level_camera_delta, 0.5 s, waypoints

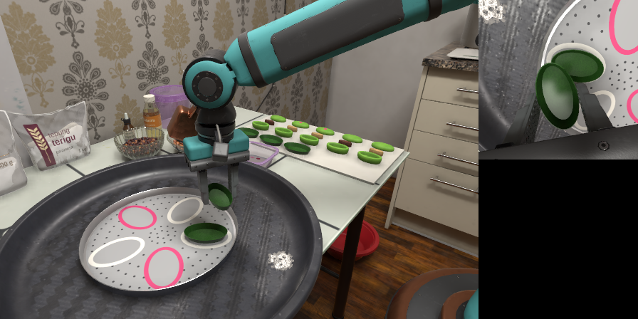R -45 352 529, 0 100 1, -93 0 -38, 45. Camera 449, -1 46 89, 100 2 0

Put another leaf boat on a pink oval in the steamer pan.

R412525408500517500498
